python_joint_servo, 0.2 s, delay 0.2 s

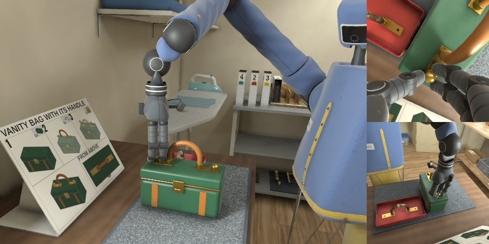R joints 132 -4 -116 95 -57 40 80, 664 232 161, -1 0 -100, -36 93 1, 8, tips 0 -16 176, 15 15 177, -15 14 178. Torso joints 487. Camera 497 1051 496, 10 -96 -27, -99 -12 5
arm.servo_j([2.306, -0.066, -2.024, 1.657, -0.989, 0.691, 1.396])
arm.gripper.move(0.008)
arm.move_thumb(0.000, -0.016, 0.176)
arm.move_index(0.015, 0.015, 0.177)
arm.move_middle(-0.015, 0.014, 0.178)
torso.move(0.487)

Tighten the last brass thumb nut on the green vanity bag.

arm.servo_j([2.235, -0.041, -1.928, 1.649, -1.127, 0.628, 1.982])
arm.gripper.move(0.000)
arm.move_thumb(0.000, -0.004, 0.172)
arm.move_index(0.015, 0.008, 0.175)
arm.move_middle(-0.015, 0.005, 0.175)
torso.move(0.489)
